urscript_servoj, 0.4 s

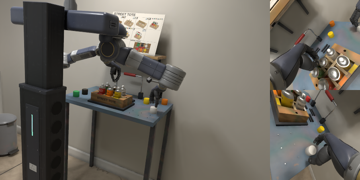R joints 84 74 -101 95 93 -49 -35, 454 -323 68, 0 1 -100, 76 65 0, 60, tips 15 9 124, 24 84 125, 6 84 126, -10 40 66, -22 39 60. L joints 21 62 -76 107 32 -87 53, 472 -14 164, 5 -1 -100, -94 34 -5, 6, tips 14 -35 124, 23 -54 125, 6 -59 125, -10 -41 57, -22 -41 52. Torso joints 599. Base. Camera -727 -706 460, 88 39 -25, 43 -90 11
servoj([1.4617, 1.2840, -1.7626, 1.6617, 1.6273, -0.8522, -0.6167]) # right
rq_move(96) # right
set_thumb([0.015, 0.009, 0.124]) # right
set_index([0.024, 0.084, 0.125]) # right
set_middle([0.006, 0.084, 0.126]) # right
set_ring([-0.010, 0.040, 0.066]) # right
set_little([-0.022, 0.039, 0.060]) # right
servoj([0.3595, 1.0885, -1.3266, 1.8696, 0.5646, -1.5203, 0.9326]) # left
rq_move(238) # left
set_thumb([0.014, -0.035, 0.124]) # left
set_index([0.023, -0.054, 0.125]) # left
set_middle([0.006, -0.059, 0.125]) # left
set_ring([-0.010, -0.041, 0.057]) # left
set_little([-0.022, -0.041, 0.052]) # left
set_torso([0.599])
set_base([0.000, 0.000, 0.0000])

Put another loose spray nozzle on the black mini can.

servoj([1.4627, 1.2834, -1.7638, 1.6632, 1.6257, -0.8509, -0.6160]) # right
set_index([0.024, 0.085, 0.126]) # right
set_middle([0.006, 0.085, 0.126]) # right
servoj([0.3416, 1.0639, -1.3493, 1.8505, 0.5293, -1.5073, 0.9536]) # left
rq_move(255) # left
set_thumb([0.016, -0.047, 0.120]) # left
set_index([0.022, -0.050, 0.123]) # left
set_middle([0.005, -0.051, 0.121]) # left
set_ring([-0.010, -0.042, 0.056]) # left
set_little([-0.021, -0.041, 0.052]) # left
